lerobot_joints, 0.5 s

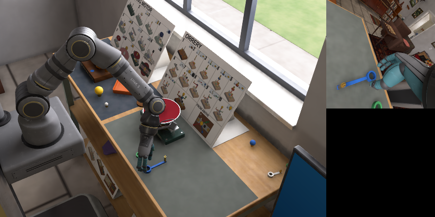R joints 13 39 -17 105 -27 57 134, 338 -259 39, 0 0 -100, -80 -60 0, 42, tips 12 12 104, 20 67 106, 5 66 105. Torso joints 528. Base. Camera -42 -1007 1043, 38 64 -66, 86 -52 0
{"j1.pos": 12.8, "j2.pos": 39.2, "j3.pos": -17.4, "j4.pos": 105.5, "j5.pos": -26.9, "j6.pos": 56.5, "j7.pos": 134.2, "grip.pos": 52, "thumb_x.pos": 12.4, "thumb_y.pos": 11.9, "thumb_z.pos": 104.4, "index_x.pos": 20.3, "index_y.pos": 66.7, "index_z.pos": 105.6, "middle_x.pos": 4.8, "middle_y.pos": 66.1, "middle_z.pos": 105.4, "t1.pos": 528.4, "forward.pos": 0.0, "left.pos": 0.0, "turn_left.pos": 0.0}

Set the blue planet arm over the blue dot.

{"j1.pos": 12.9, "j2.pos": 43.5, "j3.pos": -17.2, "j4.pos": 104.3, "j5.pos": -26.4, "j6.pos": 53.8, "j7.pos": 135.6, "grip.pos": 52, "thumb_x.pos": 13.1, "thumb_y.pos": 11.4, "thumb_z.pos": 104.4, "index_x.pos": 20.3, "index_y.pos": 66.9, "index_z.pos": 105.6, "middle_x.pos": 4.7, "middle_y.pos": 66.2, "middle_z.pos": 105.3, "t1.pos": 528.5, "forward.pos": 0.1, "left.pos": -0.1, "turn_left.pos": 0.0}
